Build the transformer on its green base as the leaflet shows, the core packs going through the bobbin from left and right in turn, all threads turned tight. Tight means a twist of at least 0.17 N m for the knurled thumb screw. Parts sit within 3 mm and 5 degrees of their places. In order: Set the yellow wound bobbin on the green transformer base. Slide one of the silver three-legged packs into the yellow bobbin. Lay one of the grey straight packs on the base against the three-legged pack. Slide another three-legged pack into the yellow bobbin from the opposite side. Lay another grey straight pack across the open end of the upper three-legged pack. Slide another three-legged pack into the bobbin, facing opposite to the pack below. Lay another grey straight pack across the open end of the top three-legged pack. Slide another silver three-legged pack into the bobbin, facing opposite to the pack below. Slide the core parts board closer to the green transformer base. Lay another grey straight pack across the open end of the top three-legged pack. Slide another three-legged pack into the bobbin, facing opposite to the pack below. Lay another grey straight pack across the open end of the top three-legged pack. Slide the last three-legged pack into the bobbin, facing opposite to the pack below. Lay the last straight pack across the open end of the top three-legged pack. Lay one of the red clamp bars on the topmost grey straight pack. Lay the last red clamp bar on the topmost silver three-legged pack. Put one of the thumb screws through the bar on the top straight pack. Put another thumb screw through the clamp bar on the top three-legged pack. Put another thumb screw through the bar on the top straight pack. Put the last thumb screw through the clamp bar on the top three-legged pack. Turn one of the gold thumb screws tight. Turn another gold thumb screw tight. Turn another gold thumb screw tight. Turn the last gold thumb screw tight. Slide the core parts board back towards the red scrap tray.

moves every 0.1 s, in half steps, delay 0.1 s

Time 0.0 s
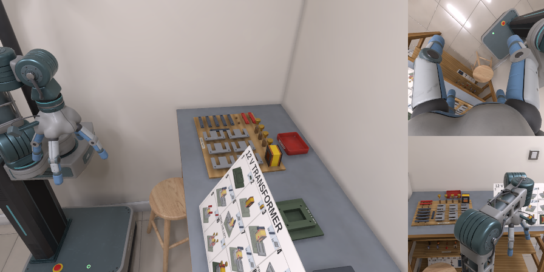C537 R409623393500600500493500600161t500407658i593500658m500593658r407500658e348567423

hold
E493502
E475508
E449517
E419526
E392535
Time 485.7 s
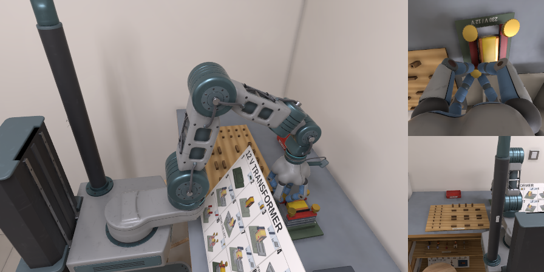C537 R569663394500600500429500429018t500482656i518500656m500519656r481500657e507564383

hold
hold
Ri476499485r525499484
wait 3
R500492500i476499485r525499484
Ri476499485r525499484
Ri476499485r526499484
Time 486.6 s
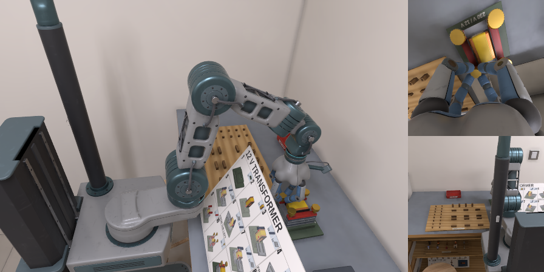C537 R569663394499600500417500444018t500482656i518500656m500519656r481500657e507564384

Rt500515492i476499485r526499484
Ri476499485r526499484
Ri476499485m499475484r526499484
R500500500500500500500i476499485m499475484r526499484
Ri476499485m499475484r526499484
Ri476498485m499475484r525498484
Ri476498485r526498484
R500500500500500500500i476498485m499475484r526498484
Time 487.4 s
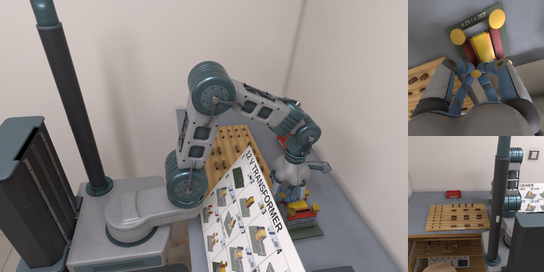C537 R569663394500600500418500443018t500482656i518500656m500519656r481500657e507564384

Ri476498485r525498484
Ri476498485r525498484
Ri476498485r525498484
Rt500511495i483499491m499482490r518499490
R500496500500504500500t500503499i495500498m500495498r506500498
R498494499500506500500t500499500i501500500m500501500r499500500
R498494499t500497500i503500500m500503500r497500500
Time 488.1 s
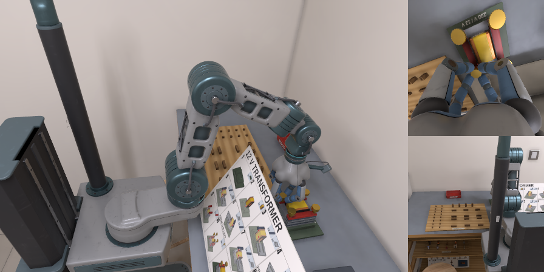C537 R569663394500600500418500443020t500481657i519500656m500520657r480500657e507564384

R498494499t500497499i503500499m500503499r497500499
R500490500
R500482500500500500500m500501500
R500466500500492500500t500498501i502500501m500501501r498500501
R503454499500478500500t500497501i502500501m500502501r498500501
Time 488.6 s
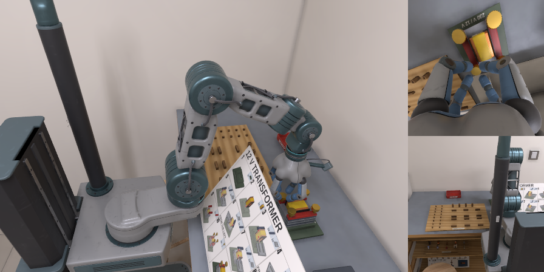C537 R569659394500600500417500444026t500478656i523500656m500523656r477500656e505563383

R508454494500448500500i503500501m500502501r497500501
R512464491500418500500t500498501i502500501m500502501
R516474491500396500500i502500501
R518480491500386500500
R516484491499382502500m500501500
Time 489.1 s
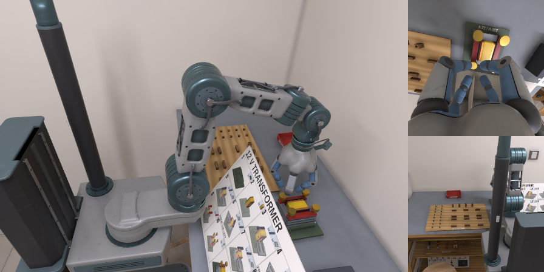C537 R572650393500600500469500405032t500474657i525500657m500525657r474500657e504563380

R516486491500380500500
R516488491500380500500
R516492491500380500500
R518494491500380500500
R518494491500380500500
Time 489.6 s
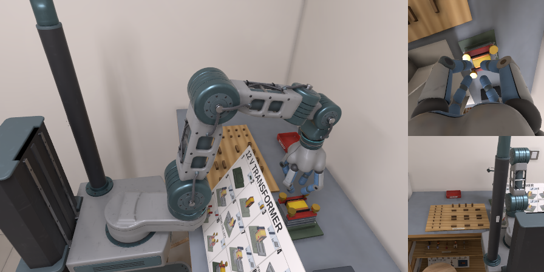C537 R576647390500600500570500429033t500474658i526500657m500526657r474500657e508564375

R516496491500380500500
R516498491500380500500
R516498491500380500500
R518500491500380500500
R518502491500380500500
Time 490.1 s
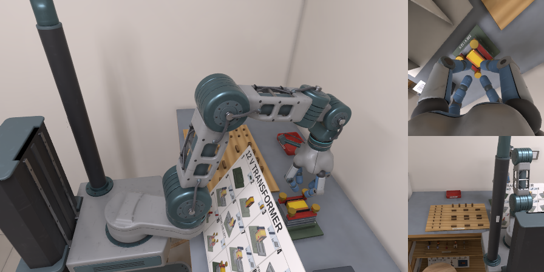C537 R581646388500600500595500530033t500474658i526500657m500526657r474500657e512565370

R516502491500380500500
R516502491500380500500
R516504491500380500500
R518506491498382499500
R516508491498382499500
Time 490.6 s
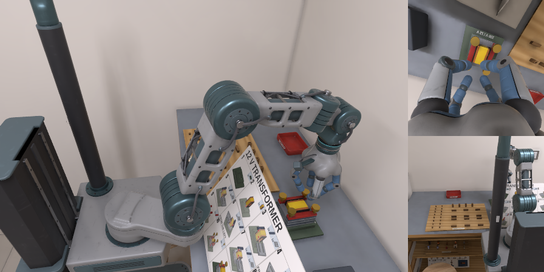C537 R585647386500600500517500599033t500474658i526500657m500526657r474500657e517567367

R516508491500380500500
R516510491500380500500
R518514491500382500500
R515520493501386498500
R515524495501396498500
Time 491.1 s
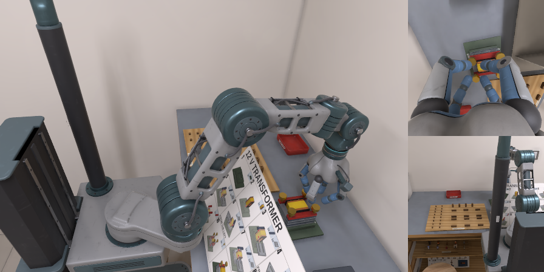C537 R590650383500600500421500562033t500474658i526500657m500526657r474500657e521570364

R512528491500414500500
R508538496500444500500e514516490
R503542497500470500500
R501534498
R500522500
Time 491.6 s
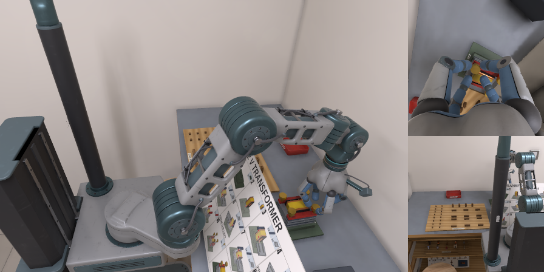C537 R592659382500600500400500510033t500474658i526500657m500526657r474500657e525574362

R499512502501500498500
R501506498
hold
hold
hold
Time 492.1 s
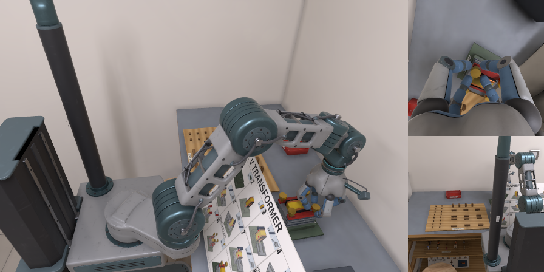C537 R592661382500600500400500510033t500474658i526500657m500526657r474500657e526574362

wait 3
R499502502
R499504502
hold
hold
Rt500501500i499500500m500499500r501500500
Rt500512500i488500500m500488500r512500500
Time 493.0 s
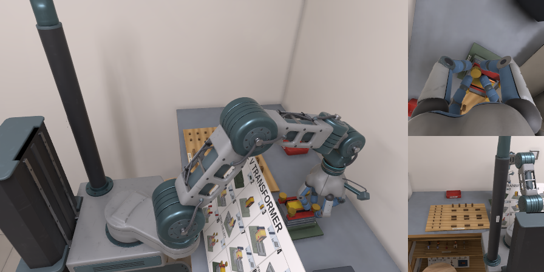C537 R592662382501600500400501510033t500474658i526500657m500526657r474500657e526574362

hold
R500500500500504500500t500504499i496500499m500496499r504500499
R498502499500510500500t500503497i495500496m500495496r505500496
R500504500499528502500t500508494i488500492m500488492r512500492
R500504500500550500500t500511493i483500490m500483490r517500490
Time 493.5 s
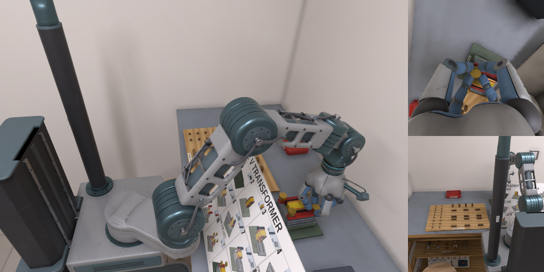C537 R592662382501600500401501515021t500480658i520500657m500520657r480500657e526574362

R500502500500580500500i484500492m500484492
R500500500500604500500t500510495i485500492r516500492
R500500500500618500500
R500500500500622500500
R500500500500622500500
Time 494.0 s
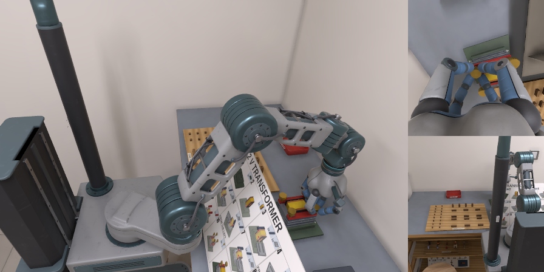C537 R592662382500600500446500584019t500481656i519500656m500519656r481500656e526573364

R500500500500620500500
R500500500500620500500
R500500500500620500500
R500500500500622500500
R500500500500622500500
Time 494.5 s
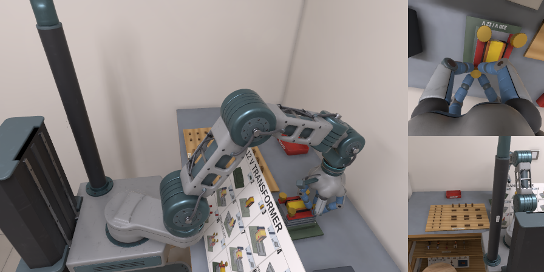C537 R592662382500600500551500586019t500481656i519500656m500519656r481500656e526572367

R500500500500620500500
R500500500500620500500
R501500498500622500500e498498506
R501500498500622500500
R501500498501620498500
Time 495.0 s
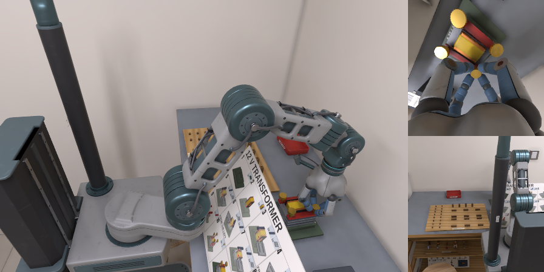C537 R592662382500600500600500493019t500481656i519500656m500519656r481500656e526571370

R500500500501620498500
R500498500500620500500
R500498500500622500500
R500500500500622500500
R499498497501620498500
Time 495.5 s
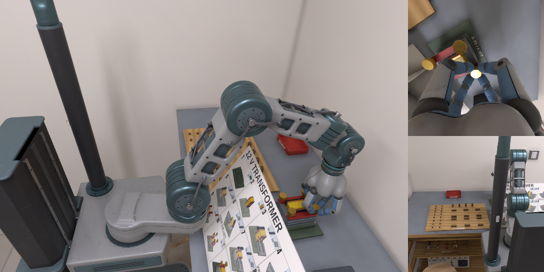C537 R592662382500600500529500404019t500481656i519500656m500519656r481500656e525570374

R499498497500620500500
R498498499500622500500
R500498500500622500500
R500498500501618498500
R498498499501602498500e498498506
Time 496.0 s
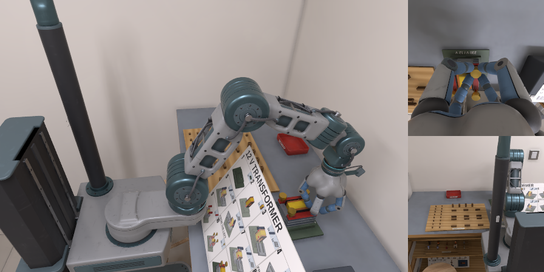C537 R592662382500600500436500423019t500481656i519500656m500519656r481500656e525570378

R498498499500580500500
R500498500500544500500
R500498500500516500500
hold
hold
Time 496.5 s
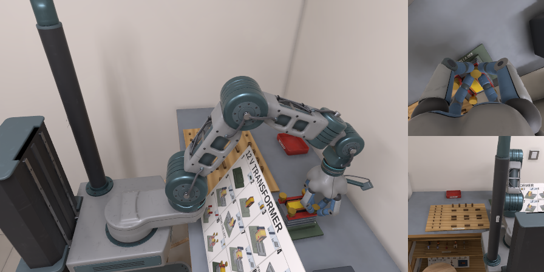C537 R592662382500600500407500462019t500481656i519500656m500519656r481500656e525570379

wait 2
Rt500509496i485499492m499485492r516499492
Ri485499492m499485492r516499492
Ri485499492m499485492r516499492
Ri485499492m499485492r516499492
Ri485499492m499485492r516499492
Ri485498492m499485492r516498492
Rt500507497i489499494m499488494r512499494
Rt500502499i496500498m500496498r504500498
R500498500500494500500t500499500i501500500m500501500r499500500
R498498499500474500500t500497500i503500500m500503500r497500500
R498498499500448500500t500497500i503500500m500503500r497500500
R500498500500416500500
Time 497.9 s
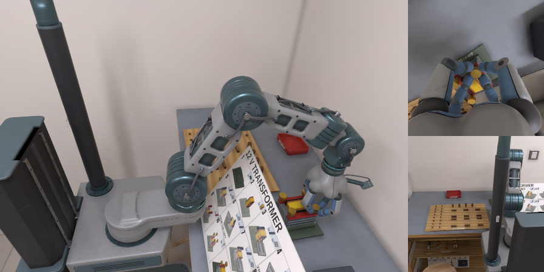C537 R592662382500600500411500455023t500479657i521500657m500521657r479500657e525570379

R501500498498392499500
R500500500500382500500t500498500i502500500m500502500r498500500
R500500500500380500500i503500501m500502501
R500498500500378500500t500498501m500502501r498500501
R500498500500378500500m500502501
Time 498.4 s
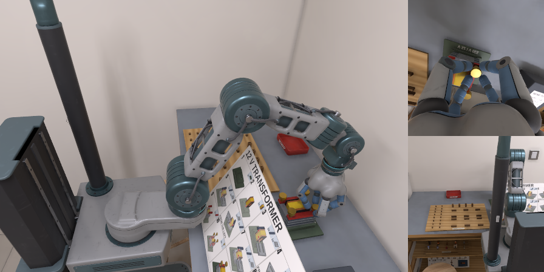C537 R592662382501600500484500401029t500476657i524500657m500524657r476500657e525570376

R500498500499378502500
R500500500499378502500t500499500r499500500
R500500500500378500500
R500500500500378500500
R501500498500378500500
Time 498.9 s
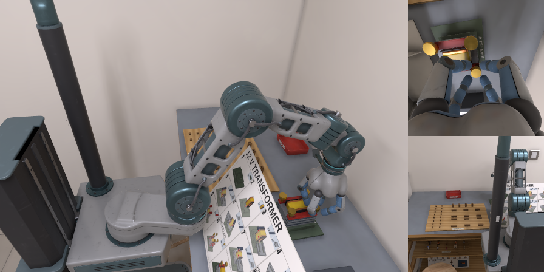C537 R592662382500600500581500442032t500474657i525500657m500525658r474500657e525570372

R500500500500378500500
R500500500500378500500e501506479
R500500500500378500500
R501500498500378500500
R500500500500378500500
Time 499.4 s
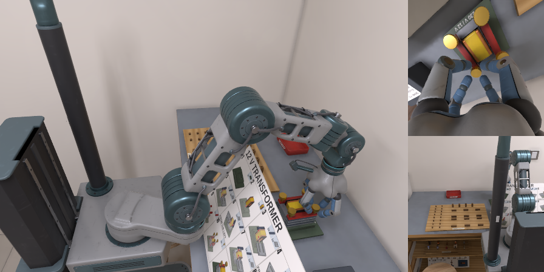C537 R592662382500600500588500548033t500474657i525500657m500526658r474500657e526571368

R497500501497380501500
R500500500498380499500
R500500500500378500500
R500500500500378500500
R500500500500378500500
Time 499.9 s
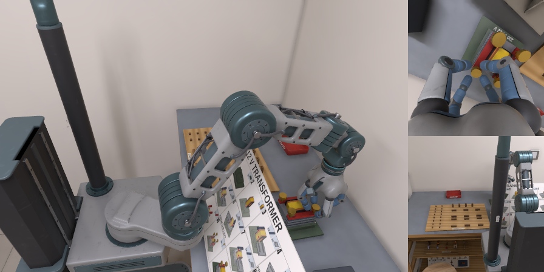C537 R592662382500600500497500600033t500474657i525500657m500526658r474500657e526573365

R500500500500378500500
R500500500498378499500
R500500500498382499500
R500498500500398500500
R500500500500420500500
